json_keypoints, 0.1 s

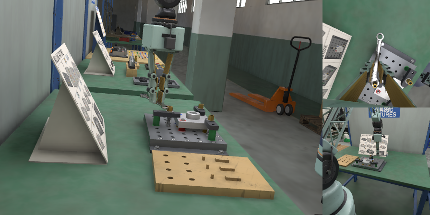R 807 30 103, 0 0 -100, -93 -36 0, 18. Camera 944 1316 351, -12 -97 -22, -99 10 10
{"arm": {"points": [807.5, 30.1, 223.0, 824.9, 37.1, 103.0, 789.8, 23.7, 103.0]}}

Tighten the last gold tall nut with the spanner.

{"arm": {"points": [812.2, 23.3, 225.0, 821.7, 27.0, 105.0, 803.0, 19.8, 105.0]}}
